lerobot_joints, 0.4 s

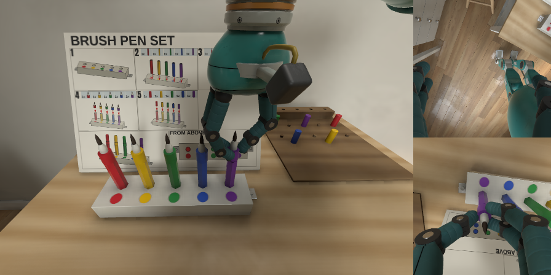R joints 61 54 -54 128 76 -99 4, 333 -149 128, 1 1 -100, 21 98 1, 8, tips 0 -13 145, 12 12 146, -12 11 146. L joints 6 129 23 107 -47 94 -60, 313 358 418, 0 -1 -100, 0 -100 1, 126, tips 0 75 145, 12 -74 147, -12 -74 147. Torso joints 486. Base. Head -24 37. Camera 187 -36 277, 73 -33 -60, -41 -91 0
{"right_j1.pos": 61.5, "right_j2.pos": 53.7, "right_j3.pos": -53.9, "right_j4.pos": 128.3, "right_j5.pos": 76.4, "right_j6.pos": -98.9, "right_j7.pos": 3.8, "right_grip.pos": 6, "right_thumb_x.pos": 0.0, "right_thumb_y.pos": -13.0, "right_thumb_z.pos": 144.9, "right_index_x.pos": 11.5, "right_index_y.pos": 12.4, "right_index_z.pos": 145.9, "right_middle_x.pos": -11.5, "right_middle_y.pos": 11.2, "right_middle_z.pos": 146.2, "left_j1.pos": 5.9, "left_j2.pos": 129.1, "left_j3.pos": 22.5, "left_j4.pos": 107.5, "left_j5.pos": -46.6, "left_j6.pos": 93.8, "left_j7.pos": -60.3, "left_grip.pos": 100, "left_thumb_x.pos": 0.0, "left_thumb_y.pos": 75.1, "left_thumb_z.pos": 145.5, "left_index_x.pos": 11.5, "left_index_y.pos": -74.1, "left_index_z.pos": 146.5, "left_middle_x.pos": -11.5, "left_middle_y.pos": -74.1, "left_middle_z.pos": 146.5, "t1.pos": 485.7, "forward.pos": 0.0, "left.pos": 0.0, "turn_left.pos": 0.0, "pan.pos": -24.0, "tilt.pos": 36.6}

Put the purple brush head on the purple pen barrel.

{"right_j1.pos": 62.3, "right_j2.pos": 53.0, "right_j3.pos": -55.1, "right_j4.pos": 128.3, "right_j5.pos": 75.9, "right_j6.pos": -99.9, "right_j7.pos": 55.8, "right_grip.pos": 0, "right_thumb_x.pos": 0.0, "right_thumb_y.pos": 1.6, "right_thumb_z.pos": 138.2, "right_index_x.pos": 11.5, "right_index_y.pos": 0.5, "right_index_z.pos": 141.1, "right_middle_x.pos": -11.5, "right_middle_y.pos": 0.3, "right_middle_z.pos": 141.6, "left_j1.pos": 5.6, "left_j2.pos": 129.2, "left_j3.pos": 22.5, "left_j4.pos": 107.4, "left_j5.pos": -46.6, "left_j6.pos": 93.7, "left_j7.pos": -60.4, "left_grip.pos": 100, "left_thumb_x.pos": 0.0, "left_thumb_y.pos": 75.1, "left_thumb_z.pos": 145.5, "left_index_x.pos": 11.5, "left_index_y.pos": -74.1, "left_index_z.pos": 146.5, "left_middle_x.pos": -11.5, "left_middle_y.pos": -74.1, "left_middle_z.pos": 146.5, "t1.pos": 485.9, "forward.pos": -0.1, "left.pos": -0.2, "turn_left.pos": 0.0, "pan.pos": -24.0, "tilt.pos": 36.6}
